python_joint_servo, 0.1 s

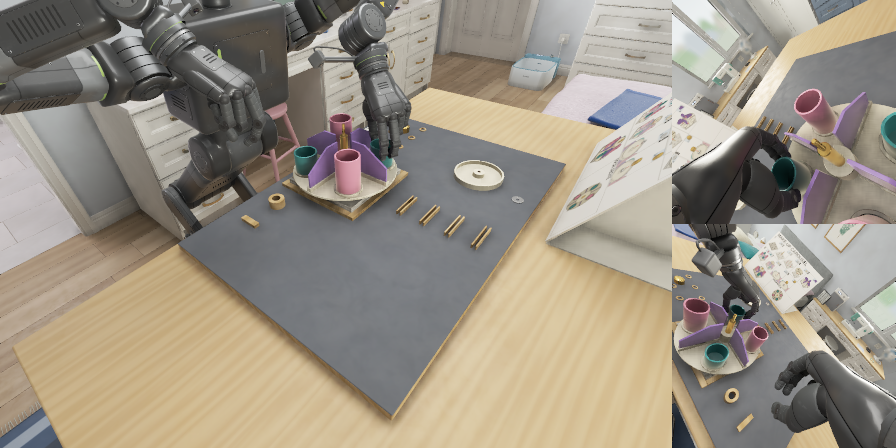R joints 136 75 -100 133 -83 73 -143, 367 -202 1076, 0 0 -100, 91 41 0, 15, tips 15 32 124, 24 62 125, 7 62 126, -10 41 66, -21 39 59. L joints 130 25 -119 114 76 -50 65, 469 49 971, 4 6 -100, -86 51 0, 40, tips 15 -17 125, 24 -72 126, 7 -73 126, -10 -42 56, -22 -42 51. Torso joints 234. Base. Camera 839 -500 1341, -51 55 -66, 76 65 -5
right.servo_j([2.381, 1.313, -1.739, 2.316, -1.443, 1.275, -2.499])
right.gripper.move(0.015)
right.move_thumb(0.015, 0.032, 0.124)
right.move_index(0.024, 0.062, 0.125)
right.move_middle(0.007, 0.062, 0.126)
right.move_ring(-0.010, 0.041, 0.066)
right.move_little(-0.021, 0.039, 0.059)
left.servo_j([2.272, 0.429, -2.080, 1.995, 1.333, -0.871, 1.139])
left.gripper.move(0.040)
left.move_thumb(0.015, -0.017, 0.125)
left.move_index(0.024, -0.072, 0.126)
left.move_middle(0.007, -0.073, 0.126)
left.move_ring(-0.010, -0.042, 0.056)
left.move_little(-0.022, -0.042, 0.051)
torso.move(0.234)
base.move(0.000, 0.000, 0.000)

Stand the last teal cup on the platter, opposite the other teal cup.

right.servo_j([2.381, 1.314, -1.739, 2.316, -1.443, 1.275, -2.500])
right.gripper.move(0.016)
right.move_thumb(0.015, 0.031, 0.124)
right.move_middle(0.007, 0.062, 0.125)
right.move_little(-0.021, 0.040, 0.058)
left.servo_j([2.263, 0.428, -2.083, 1.996, 1.318, -0.869, 1.149])
left.gripper.move(0.025)
left.move_thumb(0.016, -0.033, 0.122)
left.move_index(0.023, -0.065, 0.124)
left.move_middle(0.006, -0.064, 0.123)
left.move_ring(-0.010, -0.042, 0.057)
